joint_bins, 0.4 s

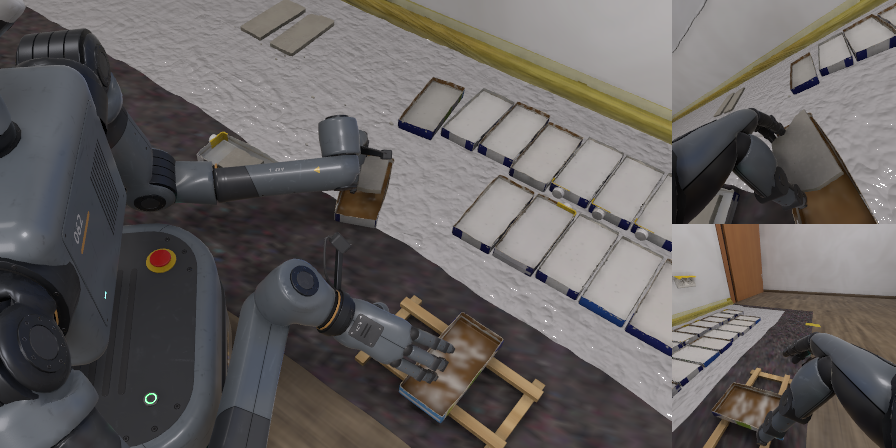R joints 27 36 -69 116 -17 -90 137, 522 -43 226, 50 33 -80, 66 -75 10, 96, tips 17 -13 122, 29 106 123, 6 107 125, -18 107 121. L joints 4 11 3 85 -25 -77 78, 507 453 79, 4 1 -100, -25 -97 -2, 83, tips 16 3 123, 28 -96 124, 6 -97 125, -14 -42 56. Torso joints 6. Camera 353 -541 1095, 7 64 -77, 99 -11 0

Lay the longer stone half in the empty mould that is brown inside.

128 128 128 128 128 128 128 255 128 128 128 128 128 128 128 128 128 128 128 128 126 127 127 118 126 138 134 180 128 128 128 128 128 128 128 128 128 128 128 128 128
